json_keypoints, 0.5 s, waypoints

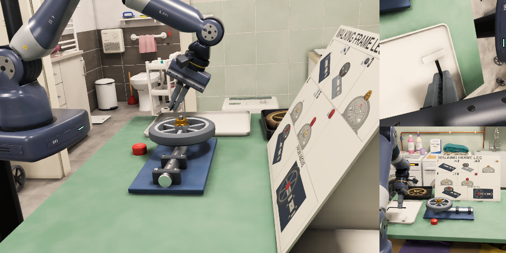R 487 102 917, -50 -9 -86, -85 -15 51, 4. Base. Camera 869 -825 1170, -33 89 -30, 94 32 -7
{"arm": {"points": [546.6, 111.9, 1020.7, 497.1, 103.3, 911.0, 476.5, 99.8, 923.2]}, "base": [0.0, 0.0, 0.000]}

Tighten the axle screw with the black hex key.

{"arm": {"points": [519.5, 110.7, 1073.6, 519.5, 74.7, 958.7, 500.2, 70.2, 961.8]}}
